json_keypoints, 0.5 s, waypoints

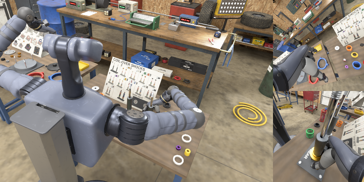R 470 -179 843, -45 -3 -89, -6 100 0, 48, tips 15 3 124, 15 89 125, 6 44 75, -10 40 66, -22 39 59. L 414 449 1206, 0 0 -100, -100 0 0, 72, tips 15 12 123, 15 -105 124, 6 -44 75, -10 -40 67, -21 -39 62. Base. Camera -372 -400 1687, 75 29 -60, 39 -92 5
{"right": {"points": [523.6, -175.2, 950.0, 472.0, -213.2, 843.0, 467.7, -145.1, 842.6], "thumb": [15.2, 3.3, 124.2], "index": [15.3, 89.2, 125.0], "middle": [6.1, 44.0, 74.8], "ring": [-10.0, 40.1, 66.1], "little": [-21.7, 39.1, 59.2]}, "left": {"points": [414.4, 448.8, 1325.5, 368.4, 448.8, 1205.5, 460.3, 448.7, 1205.5], "thumb": [15.1, 12.2, 123.0], "index": [15.3, -105.4, 123.8], "middle": [6.2, -43.8, 74.7], "ring": [-9.7, -40.3, 67.3], "little": [-21.4, -38.7, 62.3]}, "base": [0.0, 0.0, 0.000]}

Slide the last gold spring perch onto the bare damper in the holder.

{"right": {"points": [544.0, -183.3, 971.8, 491.2, -220.2, 865.0, 487.4, -152.2, 865.0], "thumb": [15.3, 3.4, 124.2], "index": [15.4, 89.0, 125.0], "middle": [6.4, 44.0, 73.8], "ring": [-10.1, 40.2, 65.6], "little": [-21.4, 39.2, 59.3]}, "left": {"points": [414.0, 449.1, 1325.8, 368.1, 449.1, 1205.8, 459.9, 449.0, 1205.8], "thumb": [15.0, 12.0, 123.1], "index": [15.6, -105.6, 124.2], "middle": [6.4, -43.0, 74.4], "ring": [-9.7, -40.3, 66.9], "little": [-21.2, -38.9, 60.2]}, "base": [0.2, 0.0, 0.000]}
